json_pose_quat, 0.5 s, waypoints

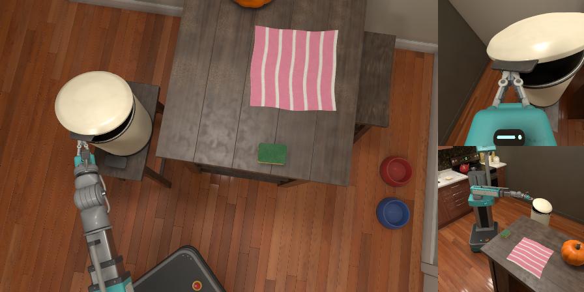R 300 724 113, 32 91 -25, 86 -39 -33, 0. Camera 536 304 1203, 9 13 -99, 81 -59 0
{"arm": {"position": [0.300, 0.724, 0.113], "rotation": [0.436, -0.715, -0.339, -0.429], "gripper": 0.000}}

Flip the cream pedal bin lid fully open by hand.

{"arm": {"position": [0.340, 0.764, 0.189], "rotation": [0.528, -0.598, -0.273, -0.537]}}
